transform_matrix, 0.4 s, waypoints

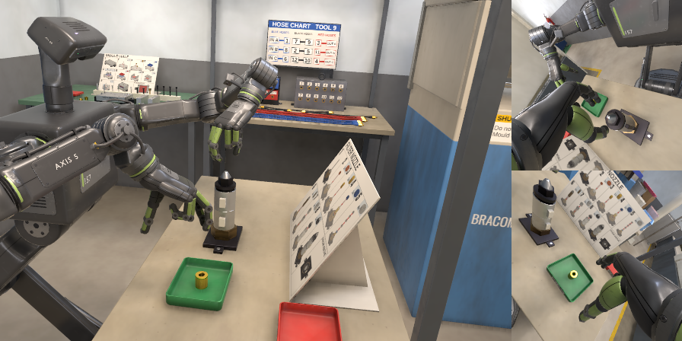R 375 -230 176, 0 0 -100, 92 38 0, 96, tips 15 -12 123, 24 105 124, 6 106 125, -10 40 66, -21 39 59. L 431 40 247, 0 0 -100, 58 81 0, 50, tips 15 -14 124, 24 -79 125, 6 -80 125, -10 -40 66, -22 -39 60. Base. Camera 581 -942 572, -7 94 -35, 99 10 6
right matrix: -0.382 0.924 0.001 0.375 0.924 0.382 -0.003 -0.230 -0.004 0.000 -1.000 0.176; gripper: 0.096; thumb: 0.015 -0.012 0.123; index: 0.024 0.105 0.124; middle: 0.006 0.106 0.125; ring: -0.010 0.040 0.066; little: -0.021 0.039 0.059
left matrix: -0.812 0.583 0.004 0.431 0.583 0.812 -0.003 0.040 -0.005 0.000 -1.000 0.247; gripper: 0.050; thumb: 0.015 -0.014 0.124; index: 0.024 -0.079 0.125; middle: 0.006 -0.080 0.125; ring: -0.010 -0.040 0.066; little: -0.022 -0.039 0.060
base: 0.000 0.000 0.000

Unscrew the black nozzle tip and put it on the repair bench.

right middle: 0.005 0.106 0.125
left matrix: -0.497 0.868 0.007 0.432 0.868 0.497 -0.002 0.040 -0.005 0.006 -1.000 0.205; ring: -0.010 -0.041 0.066; little: -0.021 -0.039 0.060
